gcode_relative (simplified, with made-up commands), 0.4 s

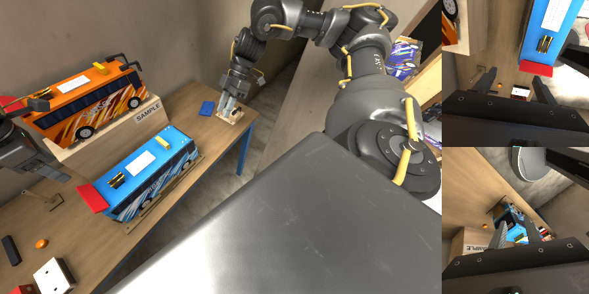R 439 -309 232, -9 52 -85, -95 20 22, 36. L 500 169 272, 0 0 -100, -97 -24 0, 76. Base. Camera 107 -44 630, 45 -34 -83, -61 -79 0

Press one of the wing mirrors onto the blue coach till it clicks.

T1 G91 G1 X26.7 Y-2.8 Z6.8 A-12.1 B-5.1 C14.7 S35.8
